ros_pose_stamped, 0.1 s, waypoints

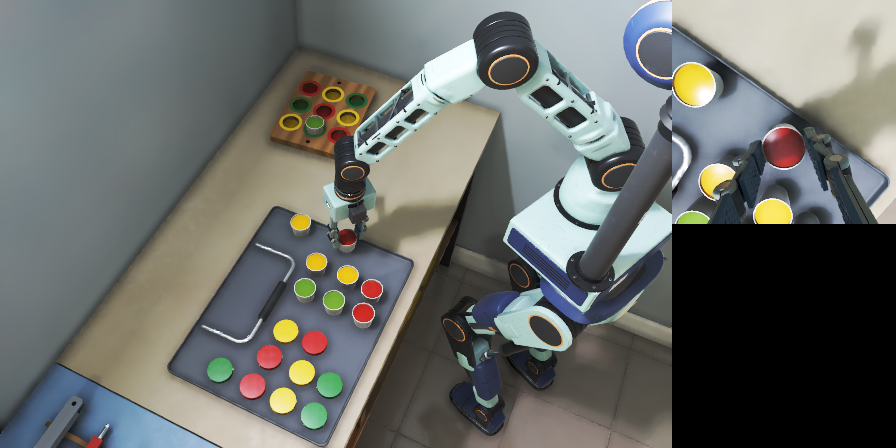R 349 386 842, 5 -2 -100, -24 -97 0, 46. Base. Camera -281 912 2072, 45 -35 -82, -62 -79 0
pose: {position: {x: 0.3485, y: 0.3855, z: 0.8421}, orientation: {x: 0.993, y: -0.119, z: 0.025, w: 0.005}}
gripper: {position: 0.0464}
base: {forward: 0.0000, left: 0.0000, turn_left: 0.000}

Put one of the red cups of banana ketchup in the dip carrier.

pose: {position: {x: 0.3740, y: 0.3710, z: 0.8872}, orientation: {x: 0.993, y: -0.119, z: 0.025, w: 0.005}}
gripper: {position: 0.0447}
base: {forward: 0.0003, left: -0.0001, turn_left: 0.000}
